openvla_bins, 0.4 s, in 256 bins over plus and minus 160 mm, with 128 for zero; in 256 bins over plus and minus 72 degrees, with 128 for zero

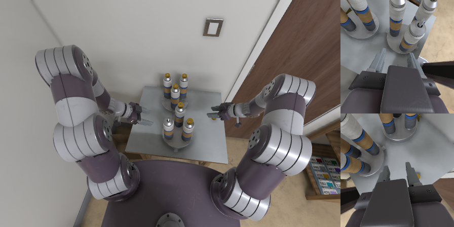R 245 -8 821, -58 4 81, 58 -68 45, 46. L -112 22 735, 69 25 68, 22 82 -53, 62. Base. Camera 836, 0 -54 -84

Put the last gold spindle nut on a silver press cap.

169 132 174 128 120 117 125 128 128 128 128 128 128 168 128 128 128
